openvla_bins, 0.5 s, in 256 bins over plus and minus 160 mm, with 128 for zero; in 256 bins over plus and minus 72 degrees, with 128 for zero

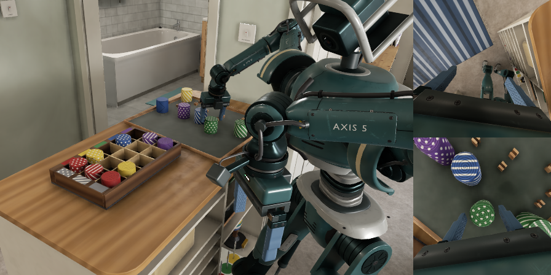R 20 -81 1431, -14 74 65, 94 -11 33, 72. L 80 154 594, -6 88 46, -31 -46 83, 110. Base. Camera 659, 6 -88 -46

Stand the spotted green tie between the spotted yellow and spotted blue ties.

128 128 128 128 128 128 111 128 128 128 128 128 128 255 128 128 128
